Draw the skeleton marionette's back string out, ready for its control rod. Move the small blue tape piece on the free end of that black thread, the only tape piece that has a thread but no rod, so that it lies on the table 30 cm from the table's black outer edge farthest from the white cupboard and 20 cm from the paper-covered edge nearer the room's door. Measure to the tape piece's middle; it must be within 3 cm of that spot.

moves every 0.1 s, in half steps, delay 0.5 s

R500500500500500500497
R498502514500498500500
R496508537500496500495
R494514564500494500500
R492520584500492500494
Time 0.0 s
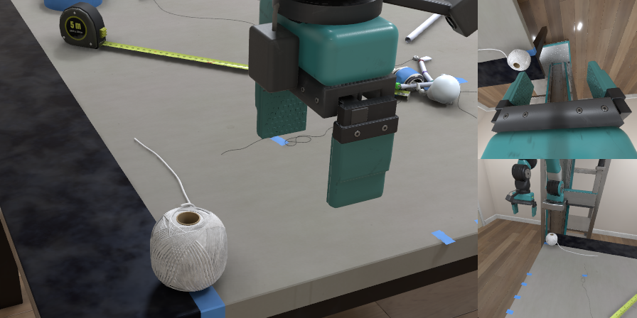C529 R515569372500600500541500409094e461464363

R490522598500490500500
R489524605500490500494
R488526610500490500500
R489528608500490500494
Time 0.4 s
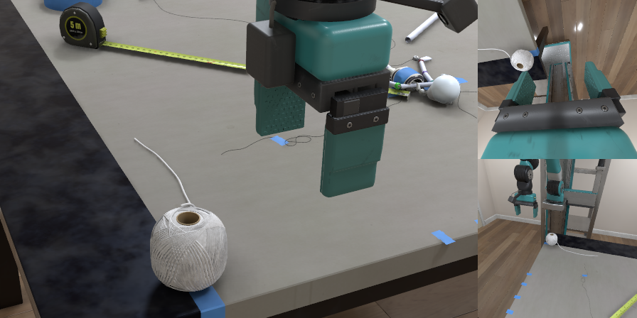C529 R515571379500600500543500410086e462465366

R489528608501490499500
R488530610503490500494
R489530608501490501500
R492532605500490500500
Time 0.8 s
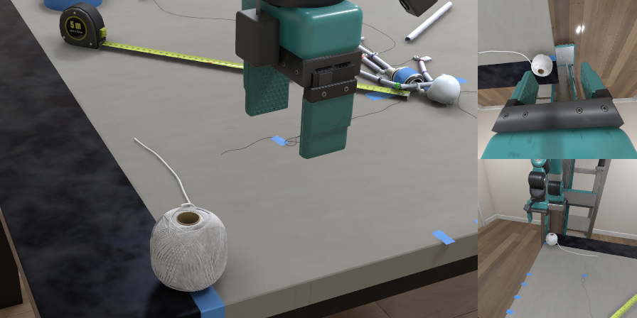C529 R513576401500600499549500413074e466468377

R489534608500488500500
R489534603501488499500
R489538603501490499500
R490542604501490501497
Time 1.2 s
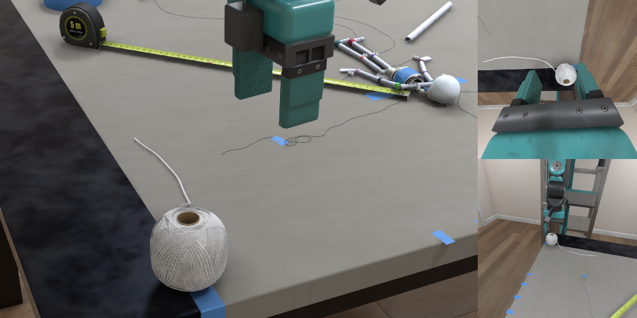C529 R511581420500600500555500416062e468473387

R491546597501490501497
R491550591500490500500
R493548571501492499500
R495548554501494499500
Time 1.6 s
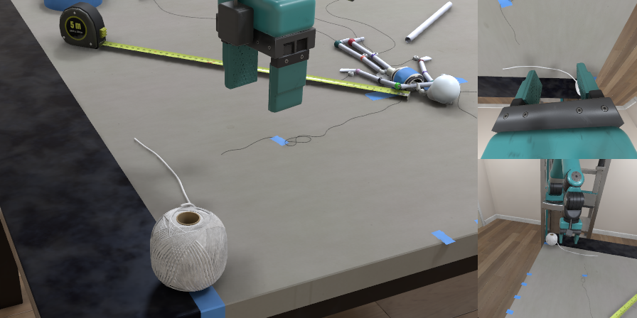C529 R509590446500600499562499422062e471485405

R498544536503494500500
R498536520
R500522508500498500500
R500510503
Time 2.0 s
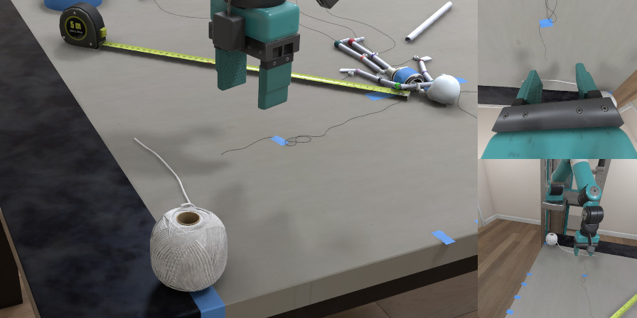C529 R507599464500600499567500426059e472498417

hold
hold
R500502500500500500461
R499516499
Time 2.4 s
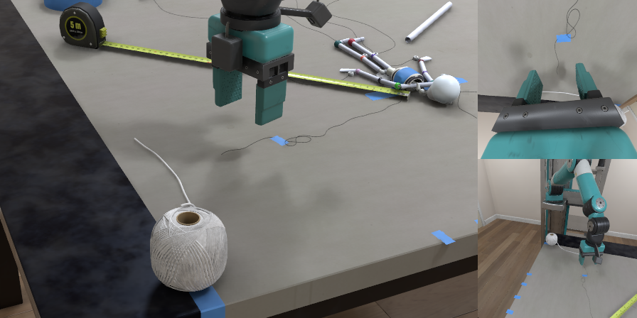C529 R506607469500600500569500428059e473505422

R499532499
R500536497
R499534499
R500526500
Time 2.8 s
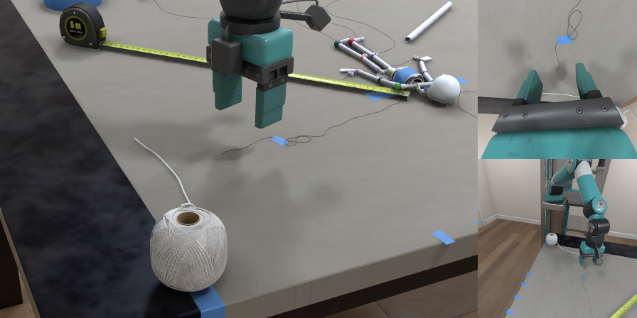C529 R507607469500600500569500428051e473505422

R500522500
R500516500
R500510500
R500508500
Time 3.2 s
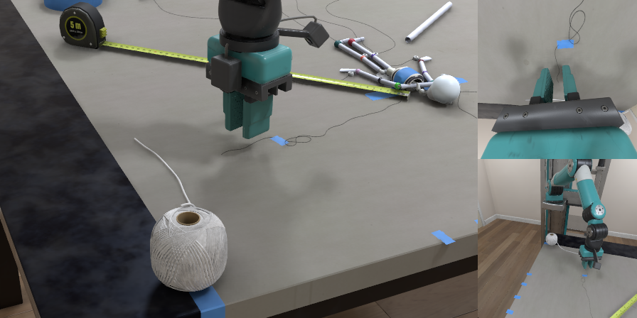C529 R506613469500600499569500428020e474509423

R500506500
hold
hold
R500502500500500500480
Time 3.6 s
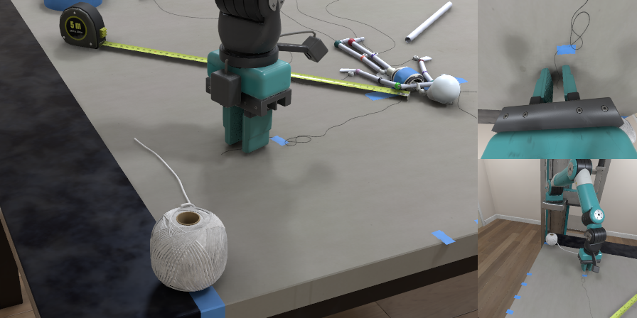C529 R506618469500600499569500428020e475512424

hold
hold
hold
hold
hold
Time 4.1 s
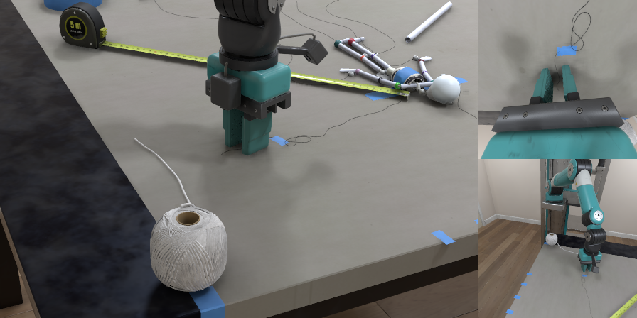C529 R506618469500600500569500428018e475512424

R500500497
R501494493
R502492486
R502494477
R500498467
R502500459
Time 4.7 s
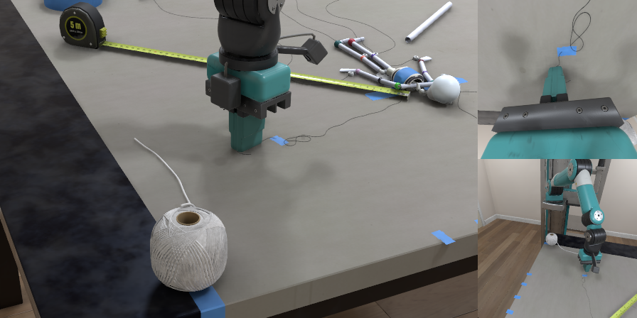C529 R506618469500600500569500428000e475512424

R504500447
R504500439
R501500439
R502500443
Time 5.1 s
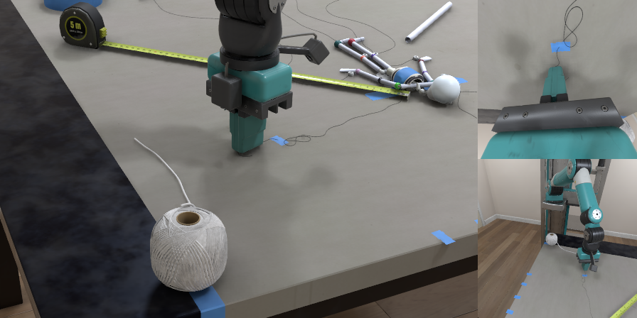C529 R507617466500600500569500428000e475510423

R501500450
R503498457
R501500469
R502500477
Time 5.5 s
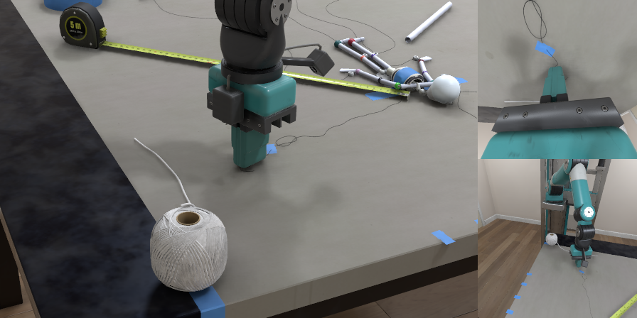C529 R507617454500600500569500428000e478504417

R501500487
hold
R501500499
hold
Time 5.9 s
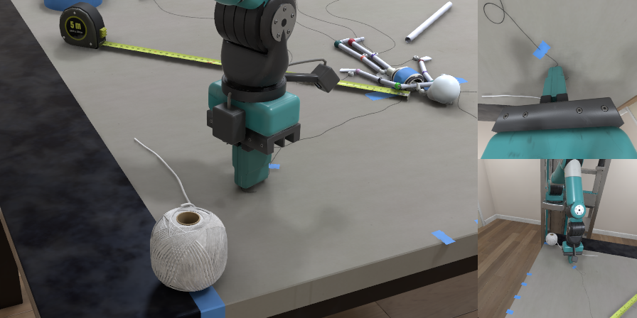C529 R507617445500600500569500428000e479501414

hold
hold
R500500500500500500514
hold
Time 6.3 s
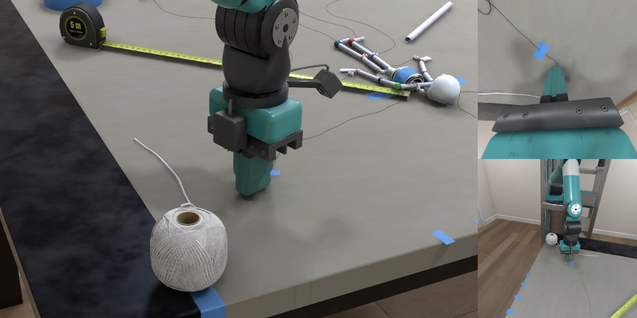C529 R508617442500600500569500428000e480500413

hold
hold
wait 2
R499488499
R499472499
